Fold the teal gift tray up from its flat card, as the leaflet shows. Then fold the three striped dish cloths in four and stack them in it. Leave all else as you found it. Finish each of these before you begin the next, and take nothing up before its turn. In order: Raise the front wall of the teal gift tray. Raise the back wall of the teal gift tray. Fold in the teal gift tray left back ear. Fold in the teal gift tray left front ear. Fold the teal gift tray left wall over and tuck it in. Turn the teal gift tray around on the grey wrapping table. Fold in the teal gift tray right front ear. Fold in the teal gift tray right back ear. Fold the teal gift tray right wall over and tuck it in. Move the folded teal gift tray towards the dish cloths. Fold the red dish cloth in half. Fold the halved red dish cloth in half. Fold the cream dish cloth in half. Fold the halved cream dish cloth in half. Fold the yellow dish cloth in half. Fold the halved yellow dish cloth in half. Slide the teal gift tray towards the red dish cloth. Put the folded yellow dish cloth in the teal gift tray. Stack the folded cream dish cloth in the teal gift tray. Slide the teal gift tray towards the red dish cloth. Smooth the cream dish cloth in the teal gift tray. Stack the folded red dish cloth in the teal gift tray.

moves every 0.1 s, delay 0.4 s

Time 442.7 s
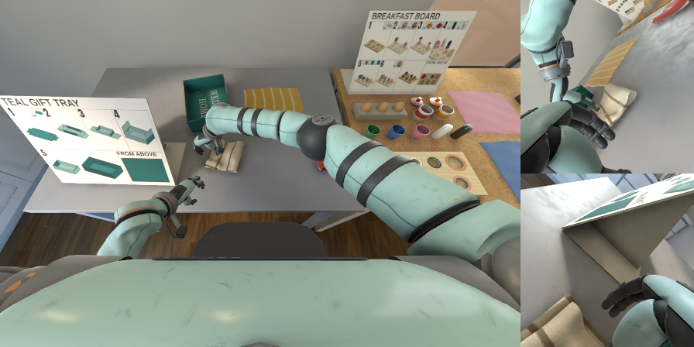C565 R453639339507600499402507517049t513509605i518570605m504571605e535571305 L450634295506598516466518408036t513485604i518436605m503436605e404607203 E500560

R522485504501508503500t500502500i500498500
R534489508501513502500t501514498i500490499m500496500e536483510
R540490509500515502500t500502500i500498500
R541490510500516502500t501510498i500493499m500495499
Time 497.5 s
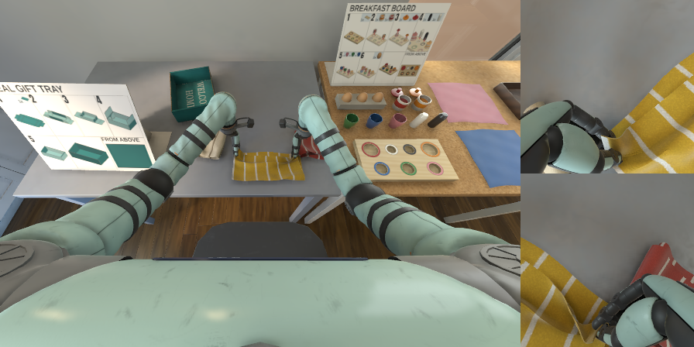C565 R533643337486578439518563576007t511531603i518548605m503552605e569608281 L478643338506577437507437423007t513469604i518449606m503449605e433602288 E500560

R498498501503495500500 L500498501502500500500t500505500m500494500
R498499501503494500500i500504500 L500499502503500500500t500504500
R498499501503494499500 L499499501503500500500i500498500
R498499502503495499500 L500498501503500500500
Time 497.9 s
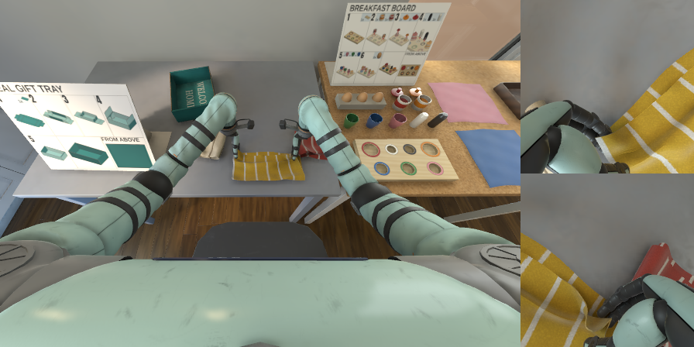C565 R533643336488579439516562577023t513521605i518557605m504556605e571607281 L478643337505579439507438422021t513478604i518444605m503444605e432603287 E500560

R499498502503495500500 L500498501503500500500
R498498501503494500500 L500499501503500500500
R498499502503494500500t500499500i500501500 L500499501503500500500t500501500i500499500m500499500
R498499504503495500500 L499499503503501501500
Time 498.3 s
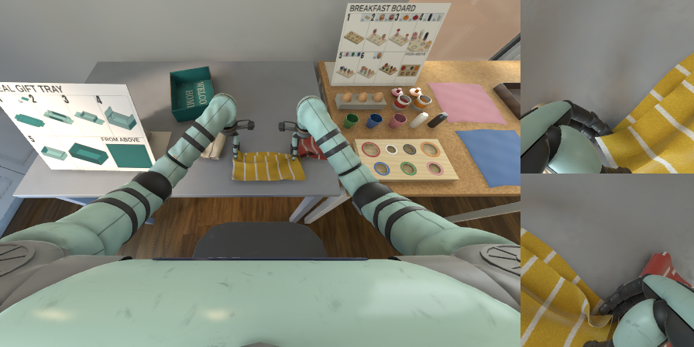C565 R532643337494582442509558581032t513517604i518562605m503562605e572607281 L478643339505581442507442419031t513483604i518439605m503438605e432603286 E500560

R498499506504495500500 L499499505504501501500
R497499507504494500500 L499499507504501500500
R497498506504494500500 L500499507504502500500
R497498506504495501500 L499498506504502500500
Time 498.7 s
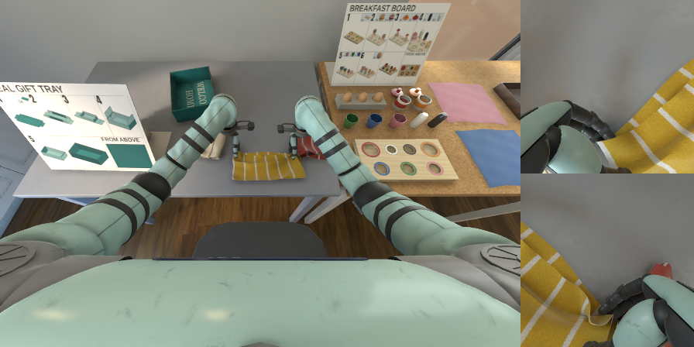C565 R532643338498584445503555584032t513517604i518562605m503562605e572607281 L478643340505583445507445417032t513483604i518438605m503438605e431604286 E500560

R497498507504495501500 L499498506505502500500
R497499507504494500500 L500498506505502500500
R497499506504495500500 L499498505504501500500
R499499503503497500500 L499499503
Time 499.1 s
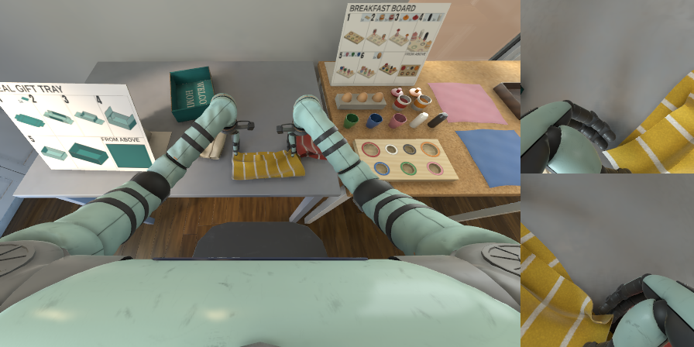C565 R531643341503587450496550587033t513517604i518562605m503562605e572606283 L477643343503586450505450414033t513483604i518438605m503437605e431603287 E500560

R500498500
R500498499
hold
Rt500502500i500498500m500497500
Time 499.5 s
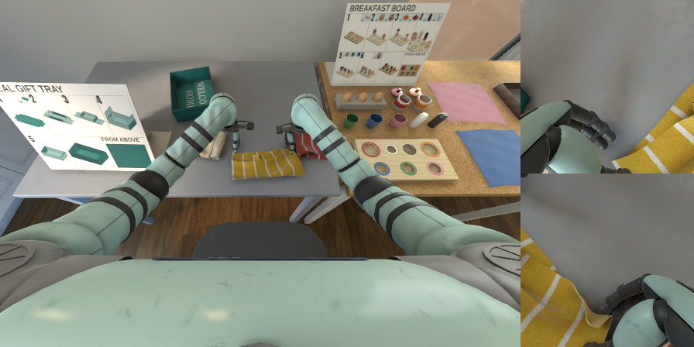C565 R529643345506589456488545589033t513517604i518562605m503562605e572605284 L477643346501589455503455411033t513483604i518438605m503437605e430602287 E500560

R498499501500500501500t500503500m500499500
R497500503t501512498i499493499m500496499
R498500503t500504500i500496500m500496500
R499500503t500503500i500496500m500495500
R499500503t500500501i500497501m500496501
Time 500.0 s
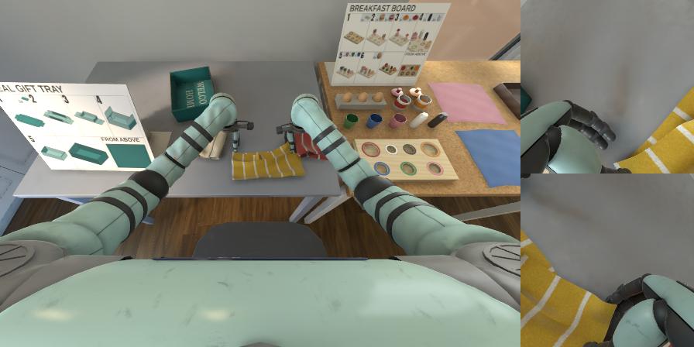C565 R529643346507590457488544589032t513517604i518562605m503561605e572604284 L477643347502590456503456410033t513483604i518438605m503437605e430602287 E500560

R499500502t500504500i500494500m500495500
R500500502t500503500i500495500m500495500
R500500502t500503500i500494500m500494500
R499500502t500503500i500495500m500495500
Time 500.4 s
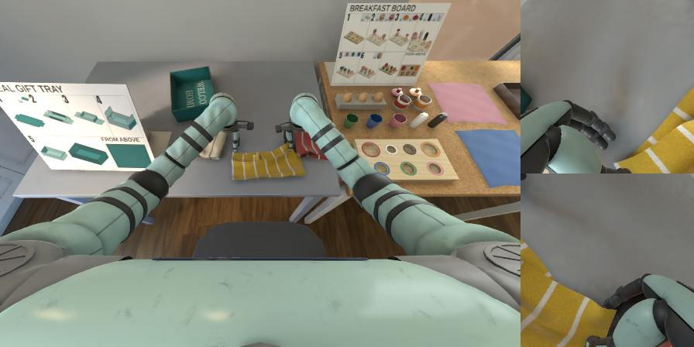C565 R528644348506590456487544589020t513523604i518556605m503556605e571604286 L477643347502590456503456410033t513483604i518438605m503437605e430602287 E500560

R499499501i500495500m500495500
R500499500t499503501i500494500m500494500
Rt499503500i500495500m500495500
Rt500504500i500494499m500494499
